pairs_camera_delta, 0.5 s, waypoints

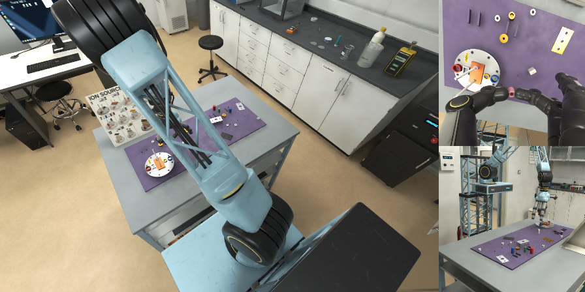R -238 -38 1009, 0 60 80, 68 -58 44, 9, tips 0 -17 157, 30 95 176, 0 15 160, -30 95 176. Base. Camera 913, 0 -61 -80

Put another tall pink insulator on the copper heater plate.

position x=-62 y=+78 z=-70 rotation rx=-0.6 ry=+9.0 rz=+12.0 grip=-9 thumb thumb_x=+0 thumb_y=+5 thumb_z=-2 index index_x=+0 index_y=+0 index_z=+0 middle middle_x=+0 middle_y=-7 middle_z=-3 ring ring_x=+0 ring_y=+0 ring_z=+0
